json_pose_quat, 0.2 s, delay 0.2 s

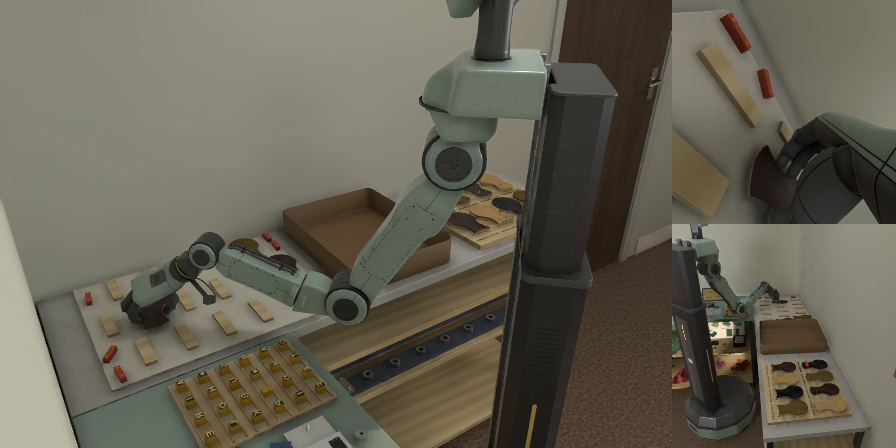R 790 18 30, 38 -37 -85, 79 61 8, 50, tips 18 21 149, 30 91 150, 8 88 150, -13 48 76. Base. Camera 47 1071 879, 22 -86 -45, -97 -23 -2
{"arm": {"position": [0.790, 0.018, 0.030], "rotation": [0.261, 0.433, 0.859, -0.083], "gripper": 0.050, "thumb": [0.018, 0.021, 0.149], "index": [0.030, 0.091, 0.150], "middle": [0.008, 0.088, 0.150], "ring": [-0.013, 0.048, 0.076]}, "base": [0.000, 0.000, 0.000]}

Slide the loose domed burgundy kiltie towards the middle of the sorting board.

{"arm": {"gripper": 0.035, "thumb": [0.019, 0.024, 0.149], "index": [0.031, 0.089, 0.150], "ring": [-0.013, 0.049, 0.075]}}
